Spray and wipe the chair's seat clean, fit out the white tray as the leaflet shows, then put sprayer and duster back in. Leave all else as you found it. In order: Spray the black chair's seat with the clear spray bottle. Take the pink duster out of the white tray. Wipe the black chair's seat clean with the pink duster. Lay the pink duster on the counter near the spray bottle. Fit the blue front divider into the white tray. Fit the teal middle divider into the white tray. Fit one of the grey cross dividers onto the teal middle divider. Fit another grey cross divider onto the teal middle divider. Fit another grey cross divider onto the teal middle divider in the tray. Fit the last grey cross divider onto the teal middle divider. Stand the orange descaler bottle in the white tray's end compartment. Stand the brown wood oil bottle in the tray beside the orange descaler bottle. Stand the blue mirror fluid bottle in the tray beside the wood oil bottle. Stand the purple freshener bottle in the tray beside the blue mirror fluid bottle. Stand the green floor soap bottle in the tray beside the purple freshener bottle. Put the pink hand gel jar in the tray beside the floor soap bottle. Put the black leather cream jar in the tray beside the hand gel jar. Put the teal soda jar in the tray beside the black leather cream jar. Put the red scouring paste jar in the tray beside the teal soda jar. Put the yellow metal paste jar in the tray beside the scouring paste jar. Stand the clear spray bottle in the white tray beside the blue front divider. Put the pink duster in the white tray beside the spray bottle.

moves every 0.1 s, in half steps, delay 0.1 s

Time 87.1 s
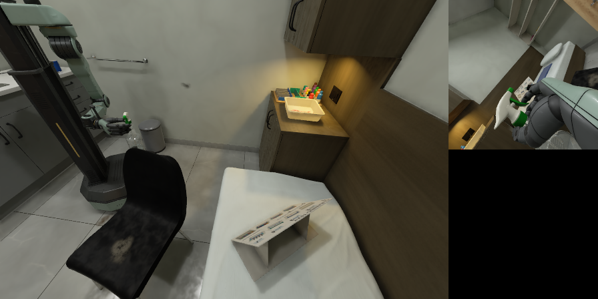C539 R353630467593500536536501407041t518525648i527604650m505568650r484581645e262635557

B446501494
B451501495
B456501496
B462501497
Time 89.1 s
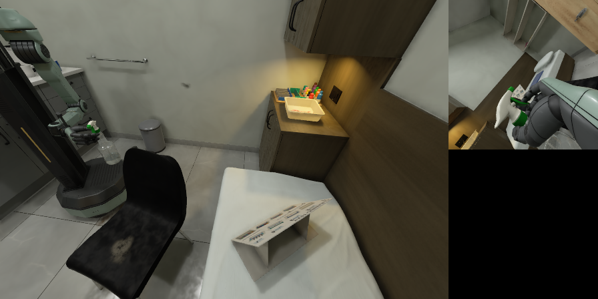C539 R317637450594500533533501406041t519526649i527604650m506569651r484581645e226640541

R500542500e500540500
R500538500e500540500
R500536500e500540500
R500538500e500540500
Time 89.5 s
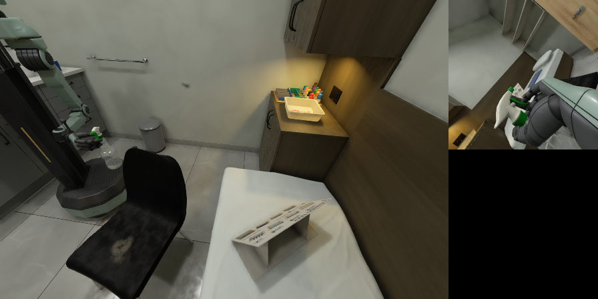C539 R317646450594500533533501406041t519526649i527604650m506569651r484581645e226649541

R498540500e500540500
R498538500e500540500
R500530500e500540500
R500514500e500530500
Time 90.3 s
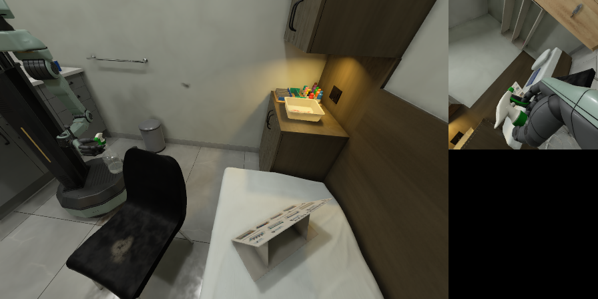C539 R317656450594500533533501406041t519526649i527604650m506569651r484581645e226662541

hold
hold
hold
hold
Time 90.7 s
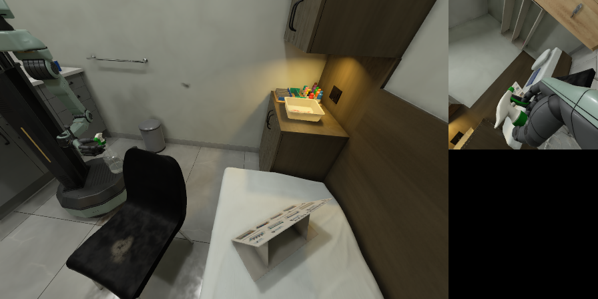C539 R317656450594500533533501406041t519526649i527604650m506569651r484581645e226661541

Rm500489494
hold
hold
hold
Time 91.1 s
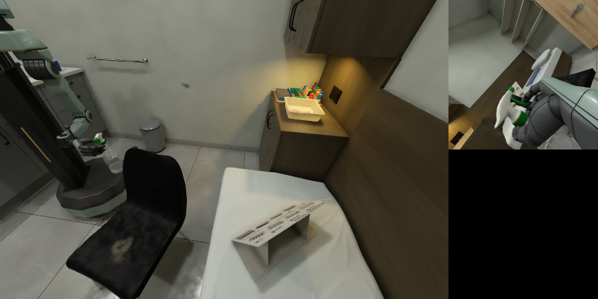C539 R317656450594500533533501406041t519526649i527604650m505569650r484581645e226662541

hold
hold
hold
hold
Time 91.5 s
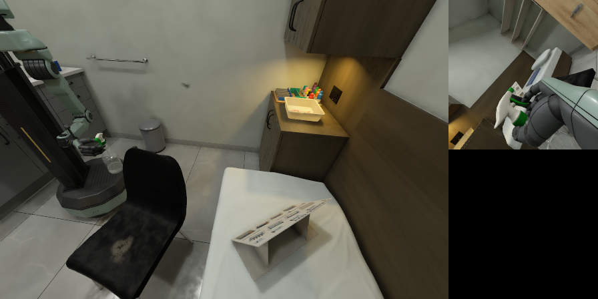C539 R317656450594500533533501406041t519526649i527604650m505568650r484581645e226662541

hold
hold
hold
hold
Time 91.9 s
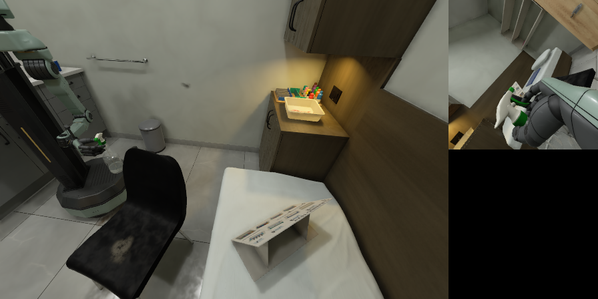C539 R317656450594500533533501406041t519526649i527604650m505569650r484581645e226662541

hold
hold
R505516475509496502500
R514532446516494507500
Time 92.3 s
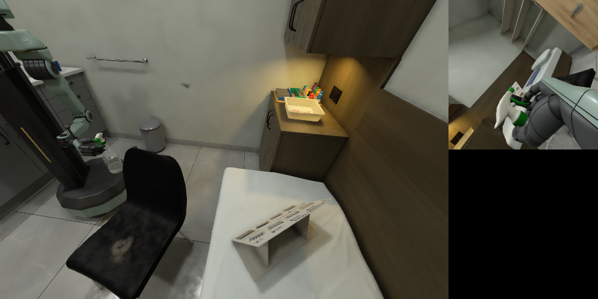C539 R317656449594500534534501406041t519526649i527604650m505568650r484580645e226662541

R520548423522490510500
R523558406527488513500
R524560400529488515500
R524560402530488517500
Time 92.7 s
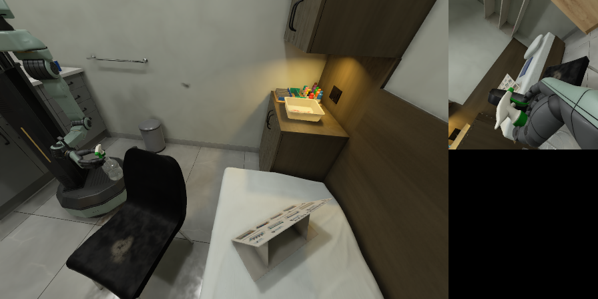C539 R321668431591500541540521411041t518526649i527604650m505569650r484580645e233667522

R525558406528488517500
R525556406526488518500
R522552412524490518500
R520548421521492516500
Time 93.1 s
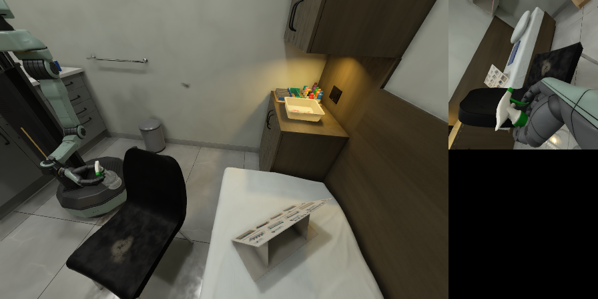C539 R327681411586500551546543422042t517526649i527604650m504569650r484580645e240668494

R519544429519492517500t504513497m501489495
R517538438517494515500
R514534446515494514500
R513530451514494512500
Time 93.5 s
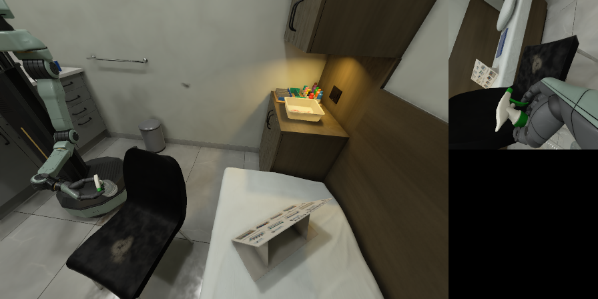C539 R330691396583501556546558432042t517526648i528604650m504570650r484580645e246662470

R513528451512494512500
R512528455512496512500
R509524462510496512500t505513498i498496500m502488494
R506512479
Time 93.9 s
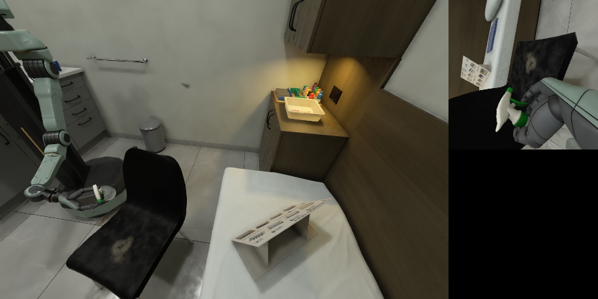C539 R333697386580500560545566440042t517526648i528604650m504570650r484580645e251652452

R503502493
Rm500489495
hold
R500500500503500504500
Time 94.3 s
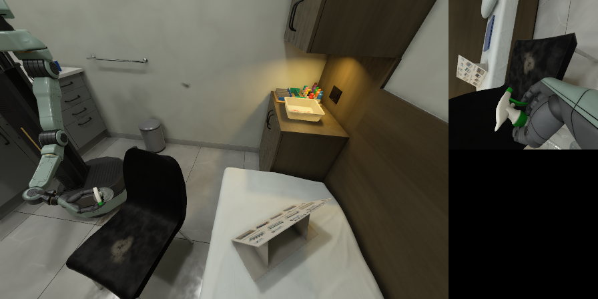C539 R334698384579502561544568441042t518526648i528604650m505569650r484580645e252648447

hold
Rt505513498m501488494
hold
hold
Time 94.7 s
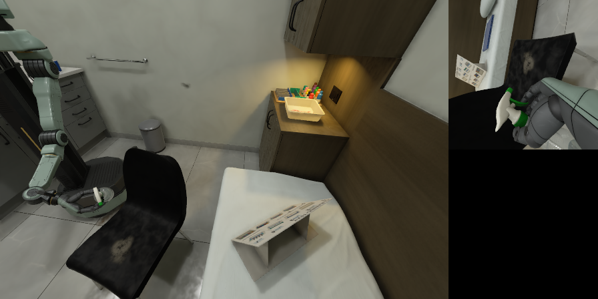C539 R334698384579502561543568441042t517526648i528604650m504569650r484580645e253649447

R500498500504500501500
hold
hold
hold
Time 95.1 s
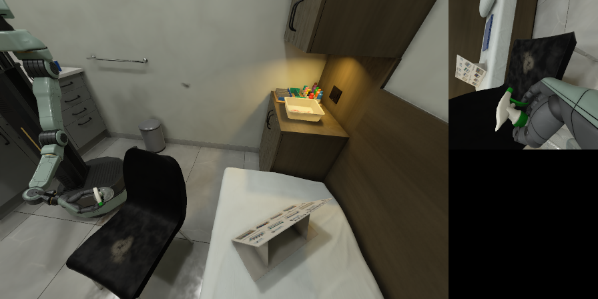C539 R334698384579501561543569442041t518526648i527604650m504569650r484580645e253648447

hold
hold
hold
hold
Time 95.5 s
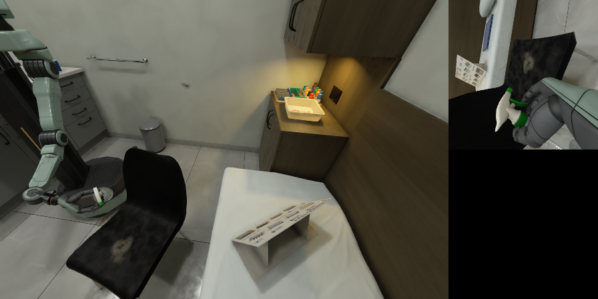C539 R334698384579501561543569442042t518526648i527604650m504569650r484580645e253648447

hold
Rt506513498i498496500m502488495
hold
hold
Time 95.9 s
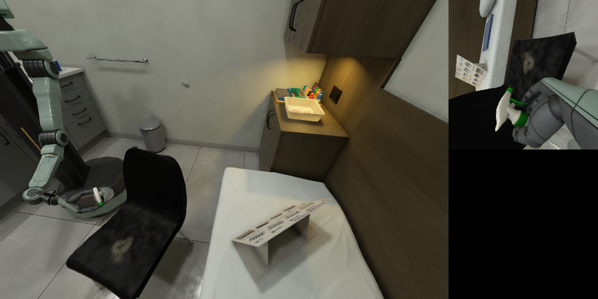C539 R334698384579501561543569442042t518526648i527604650m505569650r484580645e253648447

hold
hold
hold
hold
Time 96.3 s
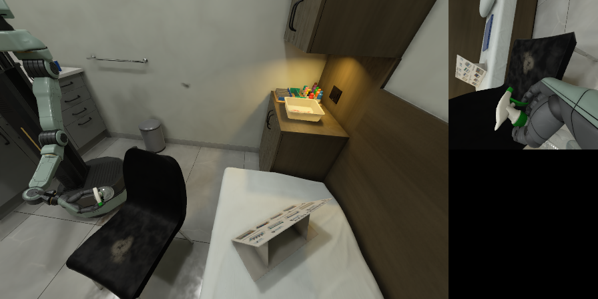C539 R334698384579501561543569442042t519526648i527604650m506569650r484580645e253648447

Rt504517497i498494500m500488494r500499500
Rt505526494i498489500m501485493r500498500
Rt505527494i498488500
Rm501484492r500501500
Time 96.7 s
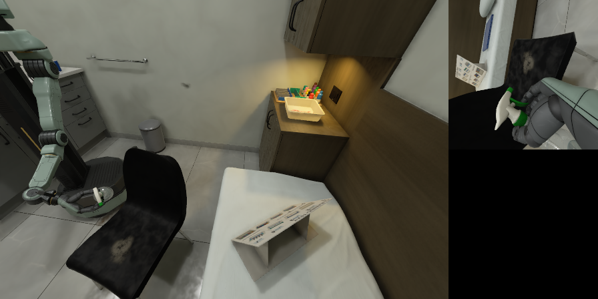C539 R334698384579501561543569442039t519527648i527602650m506569650r484579645e253648447

Rt505526493
Ri498493500m500482491
Rr500499500
hold
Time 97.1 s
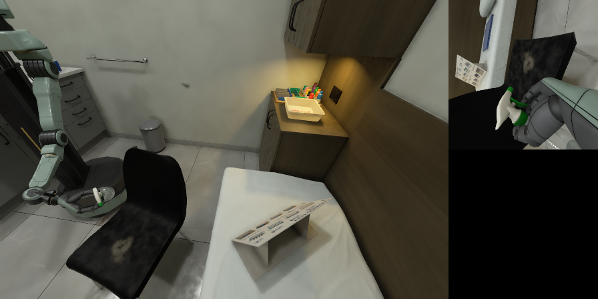C539 R334698384579501561543569442038t519528648i526601651m505570651r484581645e253648447

hold
hold
hold
hold
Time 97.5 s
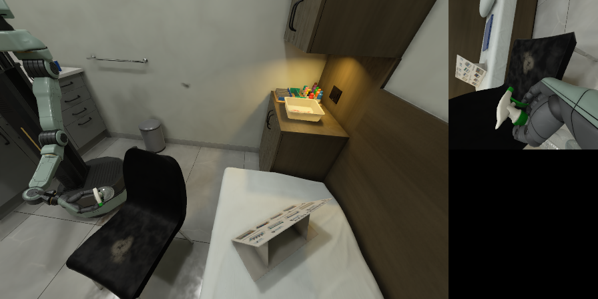C539 R334698384579501561543569442038t519528648i526601651m505570651r484580645e253648447

Ri500496500m501486494r500502500
Ri502489500m500503500r500506501
Rt505524494m500504500r500507501
Ri500486499r500502500
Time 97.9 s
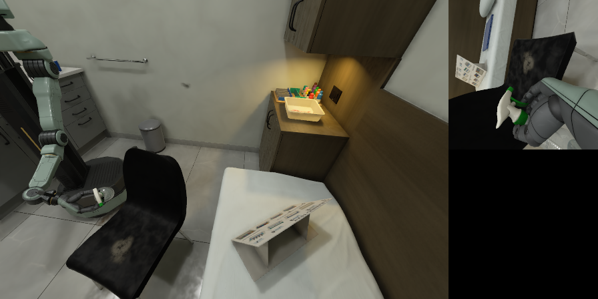C539 R334698384579501561543569442038t518532648i528602651m505575652r484584646e253648447

Rt507519495m500495497r500496499
Rt511517495i498488499m500489496r500489498
Rt510518495
Ri499490500r500492498
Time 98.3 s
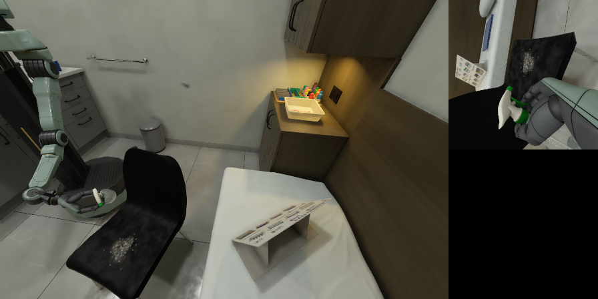C539 R334698384579501561543569442036t518533647i528600651m504577651r484586646e253648447

hold
hold
hold
hold
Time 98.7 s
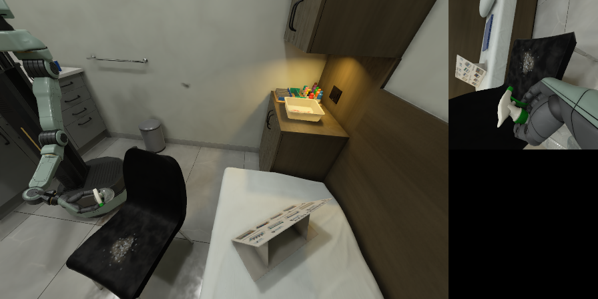C539 R334698384579501561543569442037t519533647i527601651m504576651r483584645e253648447

hold
hold
hold
hold
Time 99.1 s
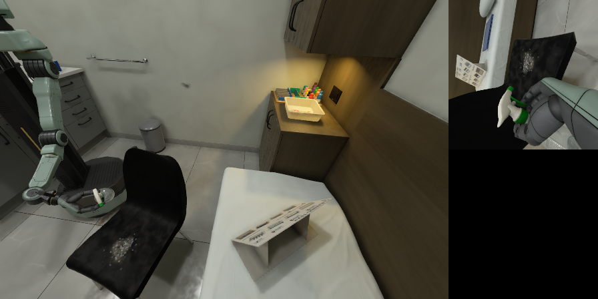C539 R334698384579501561543569442037t519533647i527601651m504576651r483584645e253648447

hold
hold
R492486522500498498500
R486474545497496496500
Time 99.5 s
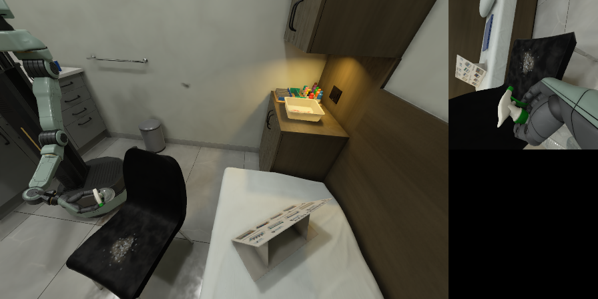C539 R333698384579501561544568442037t519533647i527601651m504576651r483584645e253648447

R481468563497496494500
R482460568497494493500
R481458573498494490500
R481452581496492489500
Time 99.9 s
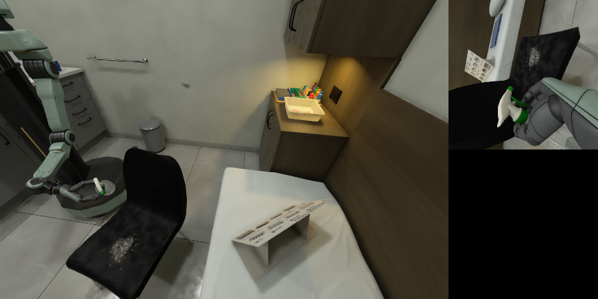C539 R330690398577500564549564440037t519533648i527601651m504575651r483583645e248658462

R478446592496490489500
R480442599496486489500
R483442603496484489500
R487442602495482487500
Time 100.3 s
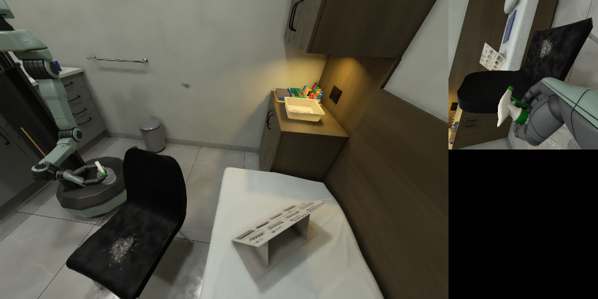C539 R325678420572498569558556441037t520533648i527601651m504575651r483583645e243665481

R489442602495482487500
R489442602496480489500
R491442603496476491500
R493442603496474491500
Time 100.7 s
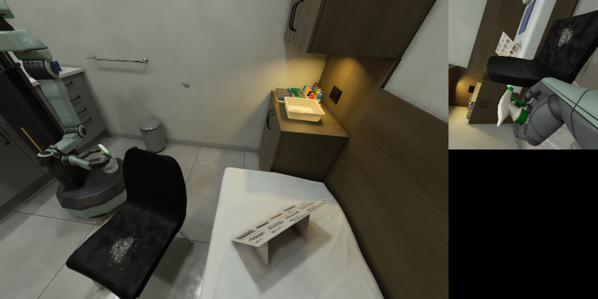C539 R322666443562496578570548447037t520533648i527601651m504575651r483583645e240668496

R493444603496472491500
R494444601498470490500
R495442603498468490500
R495442603496466491500
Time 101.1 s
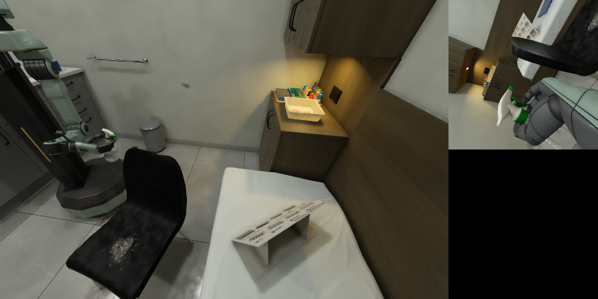C539 R320653467544495590583540461036t520533648i527601651m504575651r483583645e238668505

R495444603496464491500
R495442603498462490500
R495442603499462492500
R493442603499460492500
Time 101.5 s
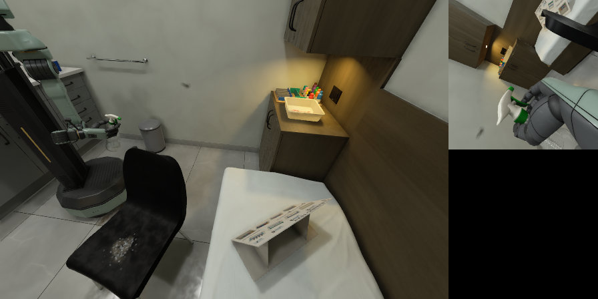C539 R317641490518496598593533484036t520533648i527601651m504575651r483582645e236668508

R491442603498458490500
R489444602498456490500
R487442602499454492500
R485442603499454492500
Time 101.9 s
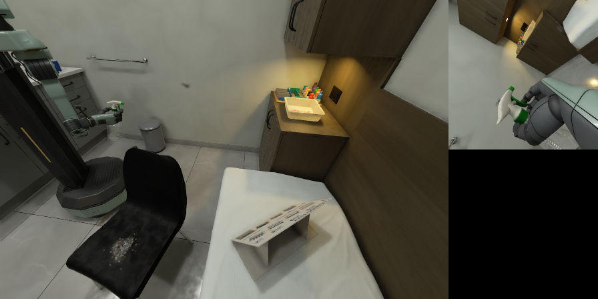C539 R313628514485498599595526514036t521533648i527601651m504575651r483582645e237668505

R482444601500456492500
R479448595503456493500
R476450592503456493500
R476450590503458493500
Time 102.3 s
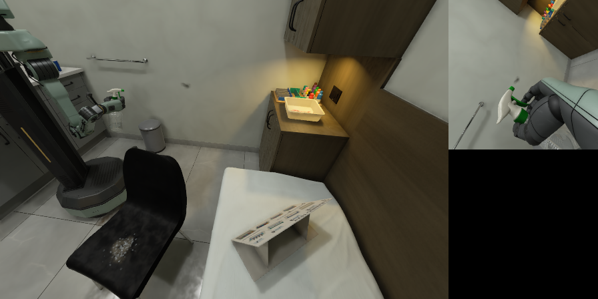C539 R307617535452500588586520547036t521533648i527601651m504575651r483582645e245668501

R473452586503458493500
R469452585503458495500
R465454586505460495500
R463454586505460495500
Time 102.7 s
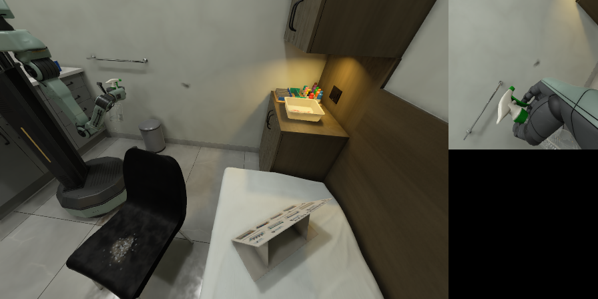C539 R298607554426501568567515573036t521533648i527601651m504575651r483581645e258666501

R459452585506458497500
R455452586508458499500
R453454586508460499500
R449454585508460499500
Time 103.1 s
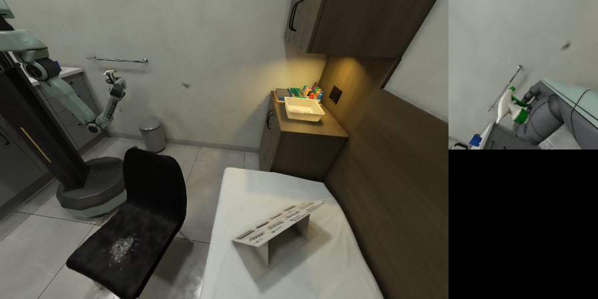C539 R287597571408501540540509591036t522533648i527601651m504574651r483581644e270663509

R445454586508460499500
R441454586508460500500
R439454585509460502500
R443458578507464503500
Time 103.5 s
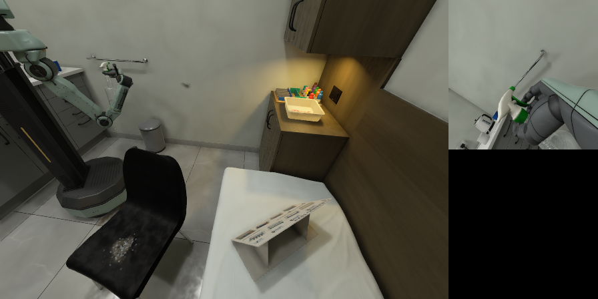C539 R274588588400500509509503600036t522533648i527602651m504574651r483581644e279658525

R453464566504470501500
R473476540504484501500
R491488516502496502500
hold
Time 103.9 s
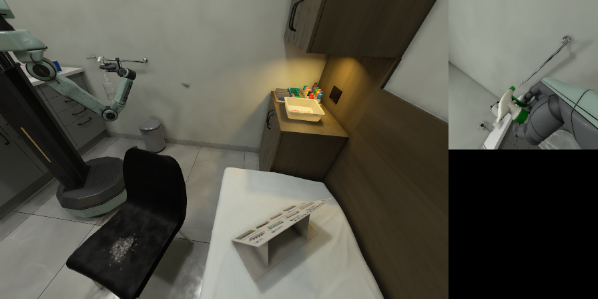C539 R265582598401500490490499599036t522533648i527602651m504574651r483581644e281652539

hold
R502498502498502500500
hold
R500498500498500498500
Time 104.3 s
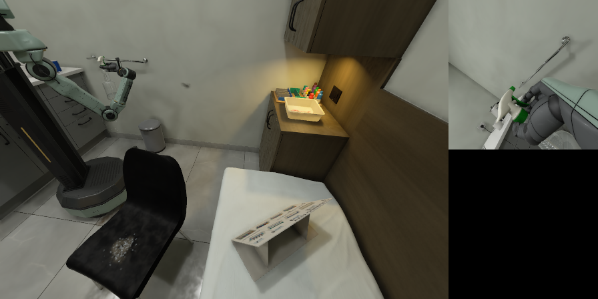C539 R266582599400499491491500600036t522533648i527602651m504574651r483581644e281652539

hold
hold
B503500499
B507500499
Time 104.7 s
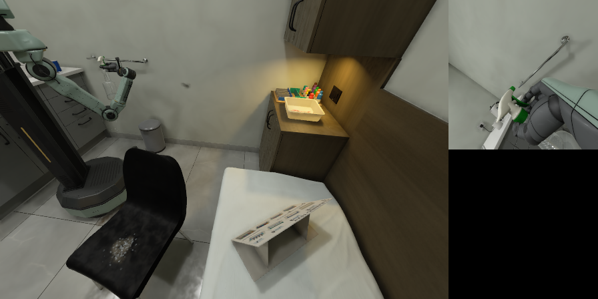C539 R266582599400500491491500600036t523533648i527602651m504574651r483581644e282652540

B512500498
B517500496
R502500500 B522500495
B526500494
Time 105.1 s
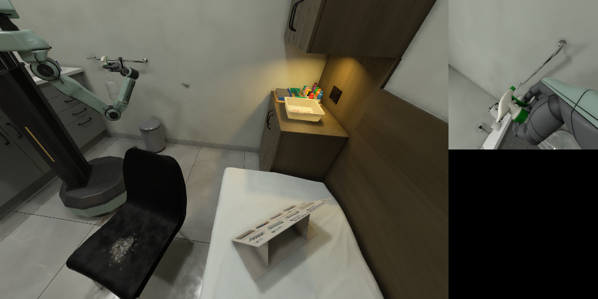C539 R272582601400500491491500600036t523533648i527602651m504574651r483581644e286652541

B530500494
B534500493
B538500492
B542500491
